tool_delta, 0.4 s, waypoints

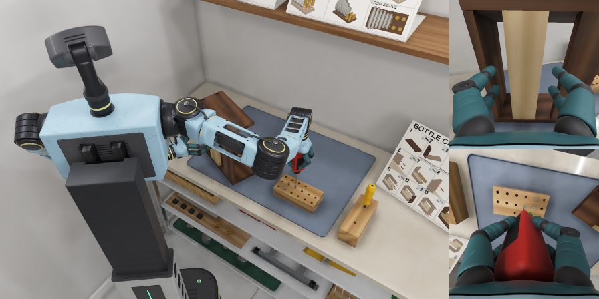R 191 1086 1000, 1 100 1, -89 0 47, 20, tips 19 -18 129, 19 19 129, -19 16 129, -19 -16 130. L -183 1102 1180, 86 0 51, 51 0 -86, 86, tips 19 51 131, 19 -51 131, -19 -51 132, -19 51 131. Base. Camera 1291, -6 71 71, 100 8 0

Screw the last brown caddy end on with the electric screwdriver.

R501501506500500500485t498531484i503454460m503456465r503542470 L500500499500500500501t500500500i500500500m500500500r500500500 B500500500
